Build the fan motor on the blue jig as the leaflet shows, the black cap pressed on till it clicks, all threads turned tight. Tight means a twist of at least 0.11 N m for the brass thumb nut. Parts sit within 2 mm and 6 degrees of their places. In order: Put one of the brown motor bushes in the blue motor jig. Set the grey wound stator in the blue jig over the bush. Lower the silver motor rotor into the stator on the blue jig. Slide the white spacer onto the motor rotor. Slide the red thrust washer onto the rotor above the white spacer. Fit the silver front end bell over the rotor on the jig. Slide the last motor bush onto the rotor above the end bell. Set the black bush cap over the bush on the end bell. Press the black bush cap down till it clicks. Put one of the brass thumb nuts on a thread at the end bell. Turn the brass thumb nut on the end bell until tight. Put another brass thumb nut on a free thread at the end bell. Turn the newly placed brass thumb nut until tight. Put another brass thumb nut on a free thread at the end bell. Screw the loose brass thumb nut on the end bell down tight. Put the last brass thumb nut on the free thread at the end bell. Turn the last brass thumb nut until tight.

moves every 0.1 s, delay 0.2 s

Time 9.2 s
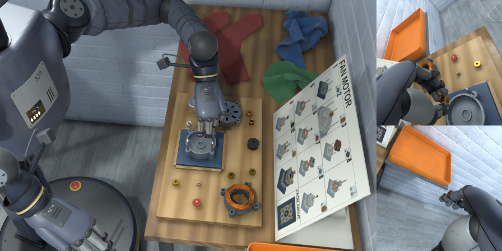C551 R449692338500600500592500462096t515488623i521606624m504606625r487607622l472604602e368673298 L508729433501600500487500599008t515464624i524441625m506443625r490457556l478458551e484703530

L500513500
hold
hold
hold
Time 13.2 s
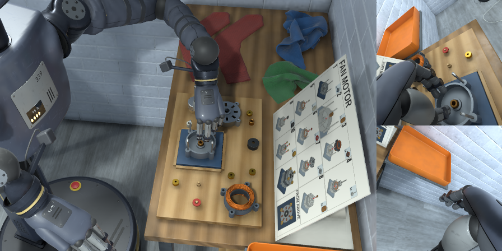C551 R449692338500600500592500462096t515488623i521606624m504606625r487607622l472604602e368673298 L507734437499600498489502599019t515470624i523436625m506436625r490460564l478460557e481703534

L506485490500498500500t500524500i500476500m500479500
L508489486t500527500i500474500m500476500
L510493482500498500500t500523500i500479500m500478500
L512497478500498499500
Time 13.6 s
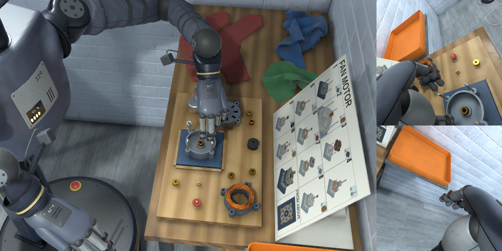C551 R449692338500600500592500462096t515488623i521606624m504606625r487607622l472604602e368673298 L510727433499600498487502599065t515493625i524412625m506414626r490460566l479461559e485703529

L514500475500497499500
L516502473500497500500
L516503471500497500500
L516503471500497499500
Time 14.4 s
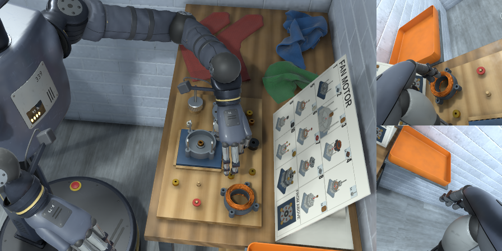C551 R449692338500600500592500462096t515488623i521606624m504606625r487607622l472604602e368673298 L523729409499600500479500598094t515508624i524399625m507399625r490460566l479461559e495705504

L514507476500497499500
L513509478500497499500
L510512481
L507515486500498500500
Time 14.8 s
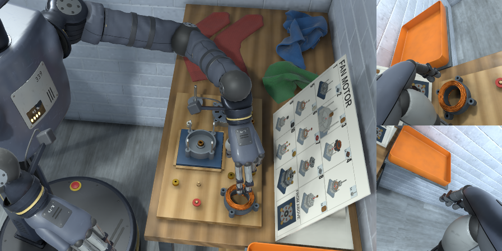C551 R449692338500600500592500462096t515488623i521606624m504606625r487607622l472604602e368673298 L529732398500600500475500597094t515508624i524399625m507399625r490460566l479461559e497706493

L505518492500498500500
L503518496
L501516498
L500512499
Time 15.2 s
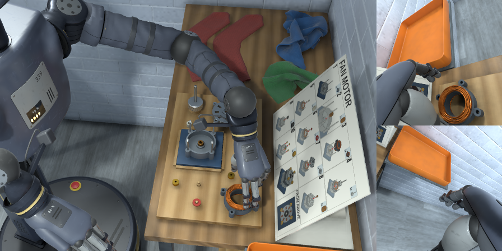C551 R449692338500600500592500462096t515488623i521606624m504606625r487607622l472604602e368673298 L531739394500600500473500596094t515508624i524399625m507399625r490460566l479461559e497709489

L500507500
hold
hold
hold
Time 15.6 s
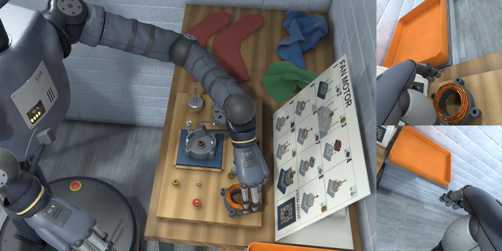C551 R449692338500600500592500462096t515488623i521606624m504606625r487607622l472604602e368673298 L532743393500600500473500596094t515508624i524399625m507399625r490460566l479461559e496710489

L499506500
L499512500
L499514500
L500513500t500498500i500502500m500502500
L500510500t500495501i500503501
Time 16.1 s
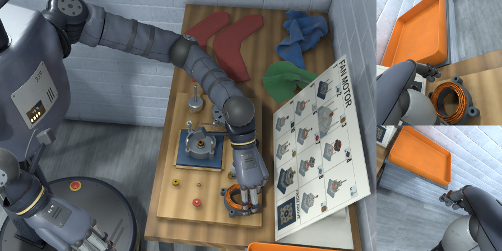C551 R449692338500600500592500462096t515488623i521606624m504606625r487607622l472604602e368673298 L531745393500600500473500596094t515508624i524399625m507399625r490460566l479461559e495712489

L500507500t500498500i500501500
L500504500t500495501i500503501m500503500
Lt500502500i500499500m499500500
Lt500501500i500499500m500499500
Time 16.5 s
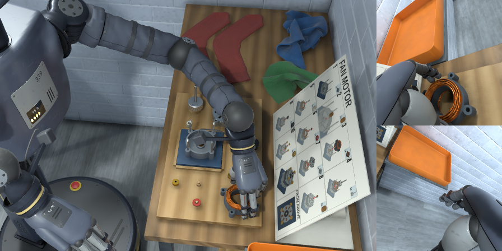C551 R449692338500600500592500462096t515488623i521606624m504606625r487607622l472604602e368673298 L531750393500600500473500596088t515504625i523402626m506401625r490460566l479461559e494714489

Lt500499499i500502499m500504500
Lt500498500
Lt500498500i500503500
Lt500497500i500505500m500505500
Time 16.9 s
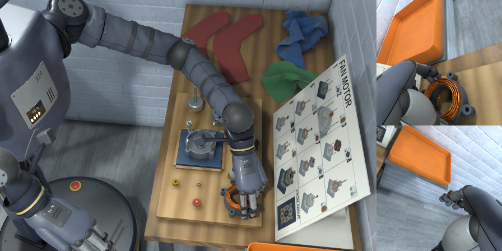C551 R449692338500600500592500462096t515488623i521606624m504606625r487607622l472604602e368673298 L531750393500600500473500596085t515503625i523403626m506403625r490460566l479461559e494714489

Li500505500m500505500
Lm500505500
Lt500502500i501500500m500500499
Lt500491501i500504501m500504500r500500499l500500499
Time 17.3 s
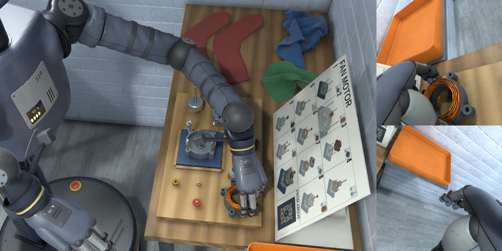C551 R449692338500600500592500462096t515488623i521606624m504606625r487607622l472604602e368673298 L531750393500600500473500596077t515501625i523409625m506409625r490460566l479461559e494714489

Lt501478500i499510500m500510499r500500497l500500498
Lt501470499i499515500m500515498l501500497
Lr500500497l501499497
Lt501472498i499516500m500516498r500500497
Lr500500497l501499498
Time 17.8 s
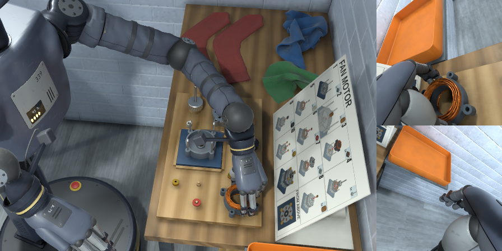C551 R449692338500600500592500462096t515488623i521606624m504606625r487607622l472604602e368673298 L531750393500600500473500596073t515498625i524410626m506411625r490460562l479461556e494714489

Lr500500497l500500498
Lt501471498m500515498r500500497l500500498
L499498501
L500491501i499514499m500514498r500499498l500499498e503493502
L500482500
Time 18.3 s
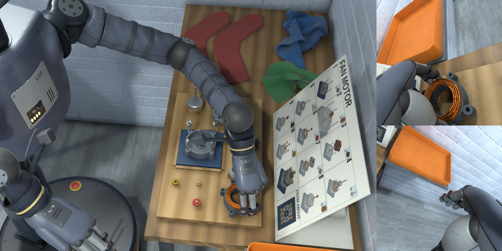C551 R449692338500600500592500462096t515488623i521606624m504606625r487607622l472604602e368673298 L531750394500600500473500596072t515498625i524411626m506411625r490460559l479460553e494714489

L500471499
L498464500i499514500r499499498l500499499
L497464504500502500500
L494469510500503500500
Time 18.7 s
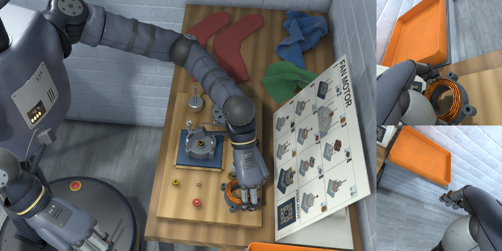C551 R449692338500600500592500462096t515488623i521606624m504606625r487607622l472604602e368673298 L531740394500600500473500596072t515498625i524411625m506411625r490459557l479459552e497709489

L491475517500505500500r500498499
L487479524500507500500
L482484531500508500500
L479488536500509500500
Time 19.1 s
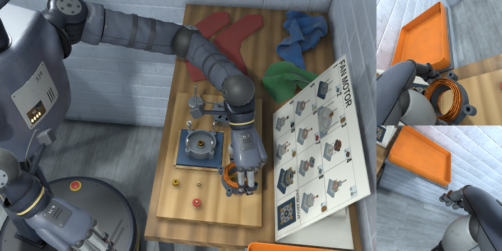C551 R449692338500600500592500462096t515488623i521606624m504606625r487607622l472604602e368673298 L528729400501600500480500598072t515498625i524411626m506411625r490457556l478458551e497705495

L477489540500510501500
L476489542500511501500
L475490543500511500500e486493542
L476490541500511500500
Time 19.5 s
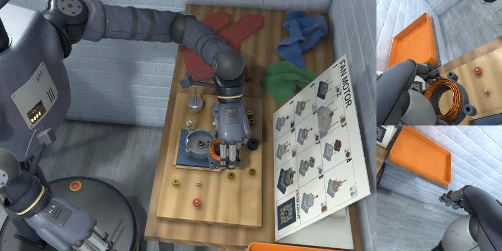C551 R449692338500600500592500462096t515488623i521606624m504606625r487607622l472604602e368673298 L518725417501600500494500600072t515498625i524411626m506411625r490457556l478458551e493704511

L479493536500509501500
L482498530500508501500
L488503520501505501500
L494506511501503501500
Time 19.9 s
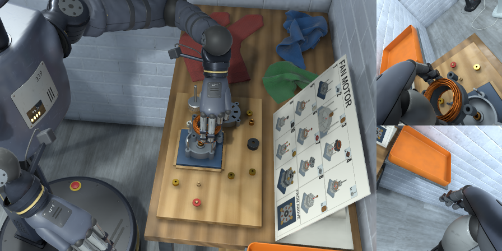C551 R449692338500600500592500462096t515488623i521606624m504606625r487607622l472604602e368673298 L509723433501600499509501600072t515498625i524411626m506411625r490457556l478458551e487702527

L497504504
hold
hold
L501504500
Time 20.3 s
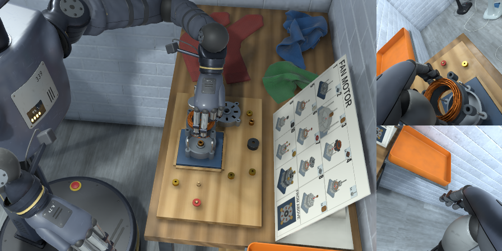C551 R449692338500600500592500461096t515488623i521606624m504606625r487607622l472604602e368673298 L507725436500600500511500599072t515498625i524411626m506411625r490457556l478458551e485702529

L501510500500501501500
L500510500
L500507500
L500505500
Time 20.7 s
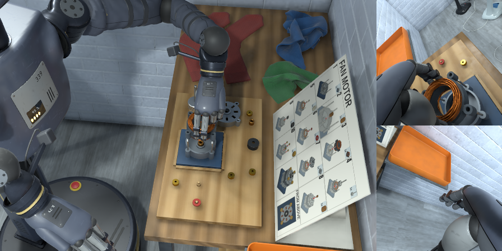C551 R449692338500600500592500462096t515488623i521606624m504606625r487607622l472604602e368673298 L508729436499600500512500599072t515498625i524411626m506411625r490457556l478458551e484703529

L499505500
L499508500
L500512500
L500516500
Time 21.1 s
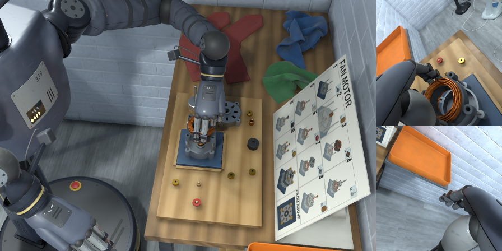C551 R449692338500600500592500462096t515488623i521606624m504606625r487607622l472604602e368673298 L507732436499600500512500599072t515498625i524411626m506411625r490457556l478458551e484705530

L500518501
L500515501
L500510500
L500506500
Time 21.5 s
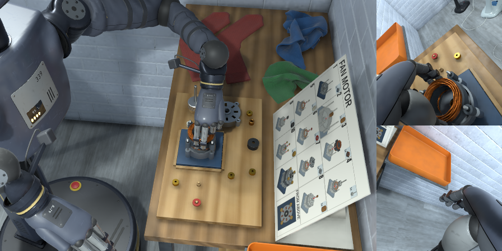C551 R449692338500600500592500462096t515488623i521606624m504606625r487607622l472604602e368673298 L508740436499600500512500599072t515498625i524411626m506411625r490457556l478458551e482707530

L500503500
hold
hold
L500500500t501478500i499511500m500511499
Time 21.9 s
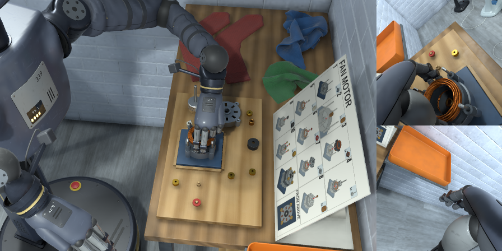C551 R449692338500600500592500462096t515488623i521606624m504606625r487607622l472604602e368673298 L508742436499600500512500599072t515498625i524411626m506411625r490457556l478458551e482708530

Lt500493501i499504501m500504500
Lt500501500i500499500m500499500
Lt500502500i500498500m500498500
Lt500503500i500497500m500497500
Lt500503500i500496500m500496500
Lt500505500i500493500m500492500r500502504l500501502
Lt500502500r500501503l501502505
Lr500502507l500501504
Lr500500504
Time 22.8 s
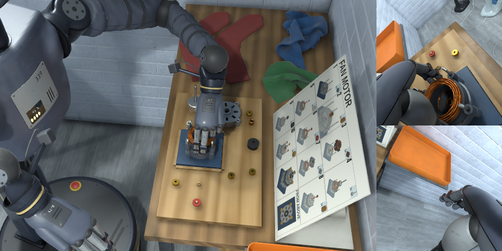C551 R449692338500600500592500462096t515488623i521606624m504606625r487607622l472604602e368673298 L508742436499600500512500599087t515505625i524403626m507404625r490458558l478459552e482708530

L499499500i499500500r500501503l500500502
L499496500t500501500r500500502
L500493501r500500502
L500490501r500500502l500500502
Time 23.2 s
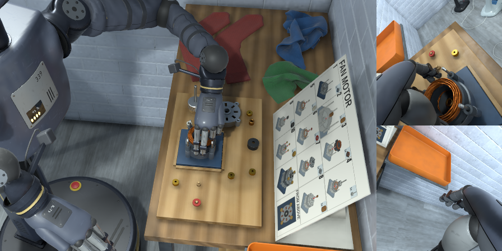C551 R449692338500600500592500462096t515488623i521606624m504606625r487607622l472604602e368673298 L507742436499600500512500599089t515504625i524401626m507401625r490459563l478460556e482708530

L500487501t500498500i500503500m500504500r500501502l501501503
L500486502500500501500t500490500i500511500m500512500r500501502
L500485505500500502500i500511500m500512500
L500485508500500505500t500491499i500510499m500512500
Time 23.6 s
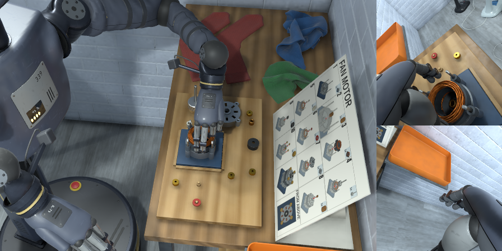C551 R449692338500600500592500462096t515488623i521606624m504606625r487607622l472604602e368673298 L507737437499600500512500599086t515504625i523403626m507403625r490460565l479461559e482706531

L500487511501500508500t500492499i500510500m500512500
L500489513501500510500t500491500i500511500m500512500
L500490515501500511500t500489500i500512500m500512500
L501492517501501511500t500489500i500512500m500512500
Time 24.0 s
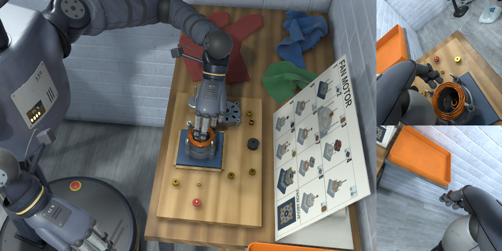C551 R449692338500600500592500462096t515488623i521606624m504606625r487607622l472604602e368673298 L507731441490600501512501599058t515492624i523417625m506419625r490460566l479461560e483704531

L500493519502501511500t500490500i500512500m500505500
L500494521502500512500t500490500i500505500m500505500
L500495523502500513500t499500500m500502500
L500496523502500514500t500494499i500504499m500507499r500500499l500500499
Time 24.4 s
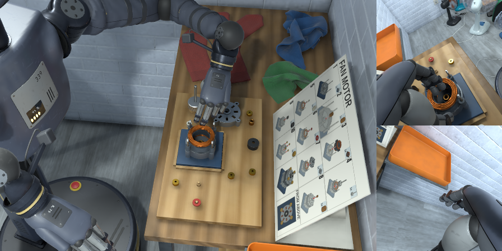C551 R449692338500600500592500462096t515488623i521606624m504606625r487607622l472604602e368673298 L507727448474596503513501599033t515479625i524432626m506431625r490460566l479461560e482702533

L500496523502500514500t500497500i500502500m500502500r499500500l500499500
L500496523502500513500t501492499i500503500m500503499r500500499l500500499e498495505
L499496523502501513500t501483496i499507498m499506497r500500497l500499498
L499497523502501513500t500498500i500501500m500501500r501500500l501500500
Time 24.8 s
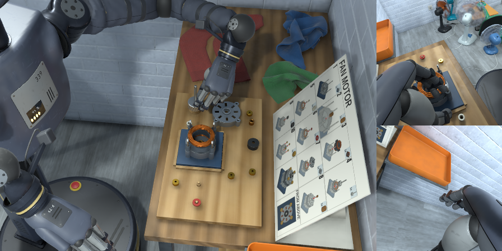C551 R449692338500600500592500462096t515488623i521606624m504606625r487607622l472604602e368673298 L506725457457590505513501599024t515474624i524435625m506436625r490460566l479461559e481702535

L500499522502500512500t499503501i500498500m500497501r500500501l500500501
L500500519502500511500
L499501517501500510500
L499503513501500508500
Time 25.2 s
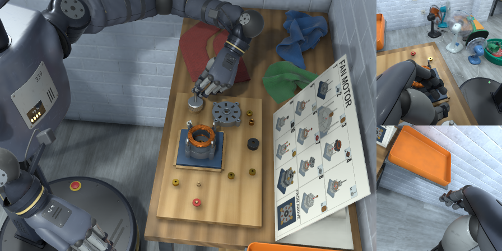C551 R449692338500600500592500462096t515488623i521606624m504606625r487607622l472604602e368673298 L505724469439579508513500599018t515469624i523436625m506436625r490460565l479461559e480700537

L500505510501501506500
L500505506
L500505503501500501500
hold
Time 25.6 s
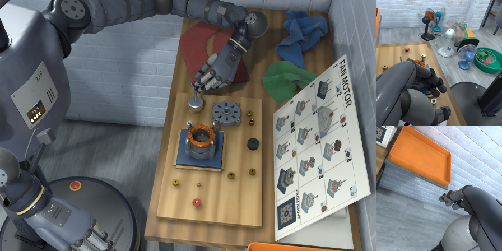C551 R449692338500600500592500462096t515488623i521606624m504606625r487607622l472604602e368673298 L505725474431571509513501599022t515471624i523435625m506435625r490460566l478461560e479701537

L500501500
hold
hold
L500506499
L500512499
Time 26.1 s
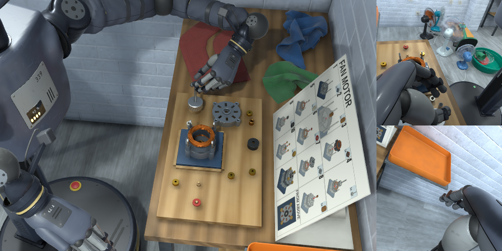C551 R449692338500600500592500462096t515488623i521606624m504606625r487607622l472604602e368673298 L505726474430571509513500599022t515471624i523435625m506435625r490460566l478461560e479701537

L500517500
L500519500
L500516500
L500511500
